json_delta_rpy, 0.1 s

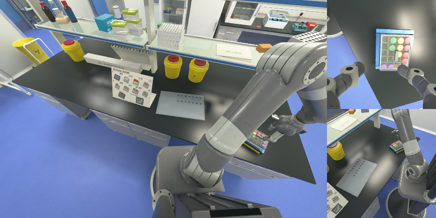R 238 -515 239, 4 -4 -100, 72 -69 5, 60, tips 0 -43 176, 30 124 157, 0 41 178, -30 124 157. Base. Camera 10 154 891, 55 -2 -83, -4 -100 0

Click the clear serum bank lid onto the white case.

{"arm": {"position": {"x": 0.0, "y": 0.9, "z": 0.8}}}
